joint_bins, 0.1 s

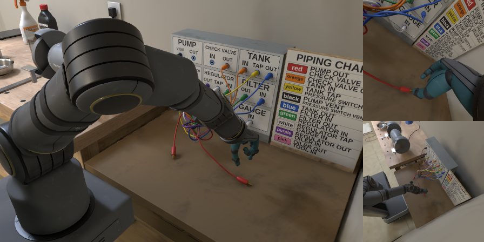R joints 93 46 68 122 74 -26 -108, 452 -223 84, 5 -2 -100, 91 -40 5, 17, tips 13 19 105, 13 60 105, 5 36 62. Torso joints 543. Base. Camera -119 -444 550, 69 51 -51, 59 -81 -1

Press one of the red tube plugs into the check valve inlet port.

126 133 125 127 119 127 132 51 128 128 128 128 128 128 128 128 128 128 128 128 128
